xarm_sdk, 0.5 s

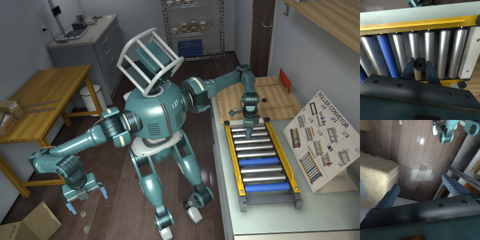R 279 -420 202, 0 0 -100, 0 100 0, 110. L 276 368 136, 0 0 -100, -68 74 0, 30. Base. Camera 964 -299 972, -73 32 -61, 48 87 -12
right.set_servo_cartesian([278.6, -419.6, 201.7, -180.0, 0.0, -180.0])
right.set_gripper_position(850)
left.set_servo_cartesian([275.6, 368.5, 136.0, 179.8, 0.1, -137.4])
left.set_gripper_position(233)
base.move(0.0, 0.0, 0.0)

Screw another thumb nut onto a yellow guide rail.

right.set_servo_cartesian([278.5, -419.8, 201.7, -180.0, 0.0, -180.0])
left.set_servo_cartesian([377.9, 264.0, 135.8, 180.1, 0.3, -160.8])
left.set_gripper_position(0)
base.move(-0.2, 0.1, 0.0)
